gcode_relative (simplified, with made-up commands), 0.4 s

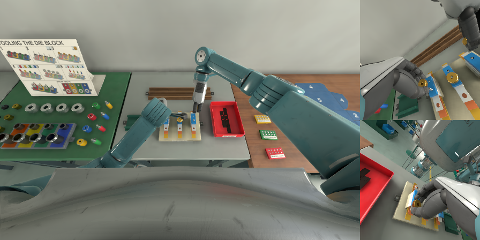R 451 -88 112, 1 0 -100, -96 28 0, 21, tips 15 27 125, 24 62 125, 6 65 125. L 405 74 112, 1 -1 -100, -98 -21 0, 21, tips 16 -28 125, 24 -64 125, 7 -66 125. Base. Head 0 62. Camera 112 0 610, 47 0 -88, 0 -100 0

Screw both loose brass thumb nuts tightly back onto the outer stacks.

T1 G91 G1 X-35.2 Y12.5 Z0.1 A-0.2 B0.1 C40.2 S6.3
T2 G91 G1 X-6.8 Y-2.0 Z-3.4 A0.1 B0.1 C4.6 S6.2
